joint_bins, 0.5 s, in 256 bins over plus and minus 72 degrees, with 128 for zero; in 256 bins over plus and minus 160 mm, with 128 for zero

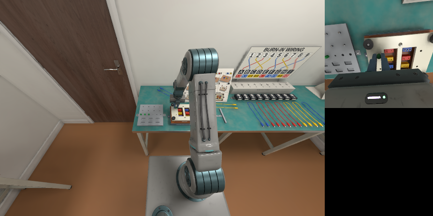R joints -5 40 -2 106 3 35 2, 561 31 895, 0 0 -100, -1 -100 0, 11. Torso joints 566. Base. Camera 0 149 1572, 63 -1 -78, -1 -100 0

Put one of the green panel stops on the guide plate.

128 130 128 128 128 126 128 16 128 128 128 128
